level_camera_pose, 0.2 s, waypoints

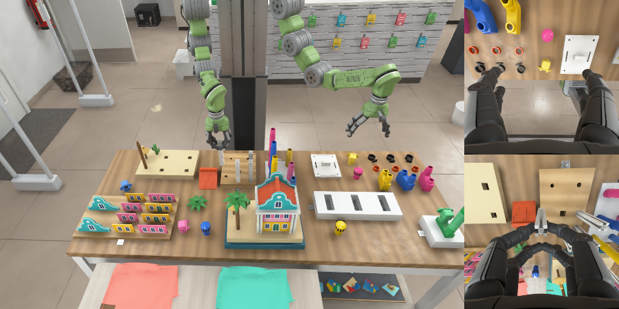R -87 801 930, 1 100 -1, 100 -1 -5, 12, tips 19 -14 146, 18 14 146, -18 6 143, -18 -5 143. L 530 785 965, 0 100 0, -100 0 7, 126, tips 18 74 147, 18 -74 147, -18 -74 147, -18 74 147. Base. Camera 986, -3 68 73, 100 4 0
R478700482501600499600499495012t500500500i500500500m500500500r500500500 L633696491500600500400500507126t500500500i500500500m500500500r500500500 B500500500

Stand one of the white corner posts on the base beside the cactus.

R464700487500600500600500495000t500515493i500478490m500485493r500514492
